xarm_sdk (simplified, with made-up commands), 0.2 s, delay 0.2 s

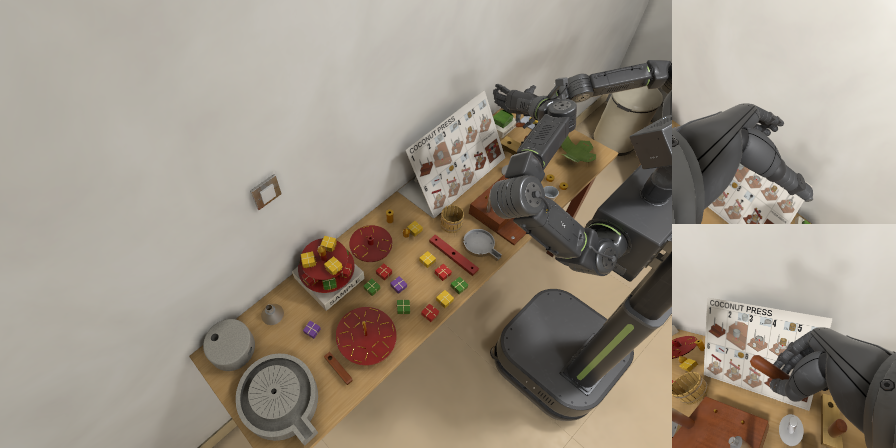R 524 -145 1070, 2 61 -79, 100 -5 -1, 11, tips 12 25 104, 20 48 105, 5 50 105, -8 36 47, -18 35 42. L 507 -8 1314, 60 -73 -33, -77 -64 1, 81, tips 13 10 103, 18 -89 104, 3 -90 105, -11 -90 102, -24 -88 86. Base. Camera -44 1037 2257, 49 -31 -81, -66 -74 -11
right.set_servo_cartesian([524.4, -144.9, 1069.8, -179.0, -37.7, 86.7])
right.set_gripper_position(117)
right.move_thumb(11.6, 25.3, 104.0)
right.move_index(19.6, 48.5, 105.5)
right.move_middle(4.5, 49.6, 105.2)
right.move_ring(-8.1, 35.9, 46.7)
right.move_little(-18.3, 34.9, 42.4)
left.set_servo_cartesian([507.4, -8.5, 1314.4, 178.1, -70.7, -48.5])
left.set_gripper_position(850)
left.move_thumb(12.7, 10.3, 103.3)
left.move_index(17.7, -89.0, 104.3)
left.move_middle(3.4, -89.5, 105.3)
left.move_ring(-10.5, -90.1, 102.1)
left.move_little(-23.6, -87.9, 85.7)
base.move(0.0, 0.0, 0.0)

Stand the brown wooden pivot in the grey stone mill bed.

right.set_servo_cartesian([529.5, -140.9, 1069.6, -179.5, -39.9, 89.3])
right.set_gripper_position(0)
right.move_thumb(13.0, 38.3, 100.0)
right.move_index(18.2, 40.7, 102.7)
right.move_middle(4.4, 42.7, 102.2)
right.move_ring(-8.2, 35.6, 47.0)
right.move_little(-17.9, 34.5, 42.8)
left.set_servo_cartesian([507.1, -8.7, 1314.5, 178.2, -70.7, -48.6])
